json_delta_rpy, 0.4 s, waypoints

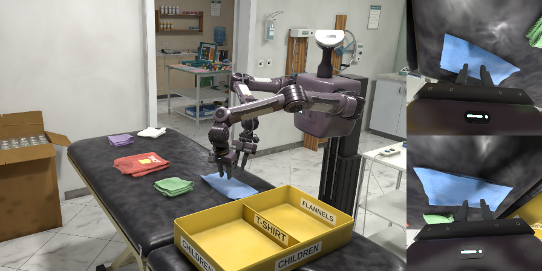R 506 53 926, 32 22 -92, -55 83 0, 28. L 595 116 926, -24 -17 -96, 58 -81 0, 28. Base. Camera 1168 1457 1576, -31 -90 -31, -95 32 2

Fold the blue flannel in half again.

{"right": {"position": {"x": -0.3, "y": -0.1, "z": 0.3}}, "left": {"position": {"x": -0.8, "y": -0.1, "z": 0.9}}, "base": {"forward": 24.6, "left": 23.7, "turn_left": -12.3}}
